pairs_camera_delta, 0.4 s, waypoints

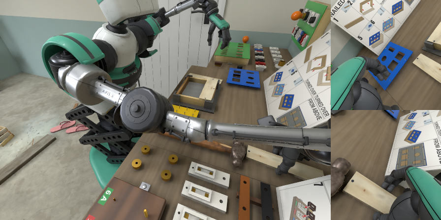R 302 134 416, 1 78 63, 49 -56 67, 49, tips 15 15 124, 24 79 125, 7 80 125, -10 40 65, -22 39 58. L 258 -332 796, 2 78 62, -70 -43 57, 58, tips 15 -10 124, 24 -84 126, 7 -83 125, -10 -40 66, -21 -39 59. Base. Camera 1185, -2 -78 -62

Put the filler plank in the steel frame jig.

R: position x=+5 y=+4 z=-1 rotation rx=-0.1 ry=+0.0 rz=+0.0 grip=+3 thumb thumb_x=+0 thumb_y=-2 thumb_z=+0 index index_x=+0 index_y=+3 index_z=+0 middle middle_x=+0 middle_y=+1 middle_z=+0 ring ring_x=-1 ring_y=+0 ring_z=+2 little little_x=+0 little_y=+0 little_z=+1 | L: position x=+0 y=+0 z=+0 grip=+1 thumb thumb_x=+0 thumb_y=+1 thumb_z=+0 index index_x=+0 index_y=+1 index_z=+0 middle middle_x=+0 middle_y=+1 middle_z=+0 ring ring_x=+0 ring_y=+0 ring_z=+0 little little_x=+0 little_y=+0 little_z=+0 | base forward=+0 left=+0 turn_left=+0.0
